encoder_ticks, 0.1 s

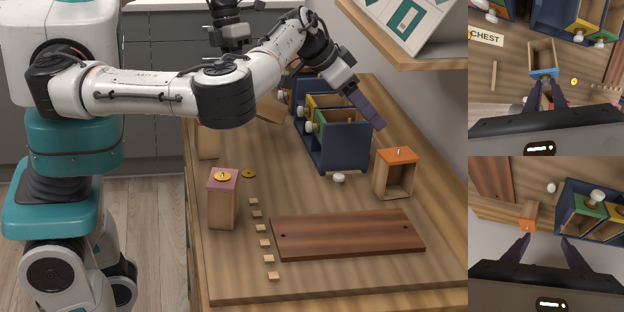R joints 101 36 -93 96 63 -70 61, 644 -142 182, 66 5 -75, -9 100 -1, 82. L joints 94 43 -82 120 -86 81 -81, 405 80 133, 14 -27 -95, 33 -90 30, 24. Torso joints 389. Base. Camera 209 -1181 724, 13 85 -51, 99 -14 2
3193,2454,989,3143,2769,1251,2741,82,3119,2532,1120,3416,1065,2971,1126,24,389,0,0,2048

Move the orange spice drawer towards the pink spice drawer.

3179,2495,983,3077,2774,1325,2647,88,3127,2483,1038,3511,858,2994,1176,0,388,0,0,2048
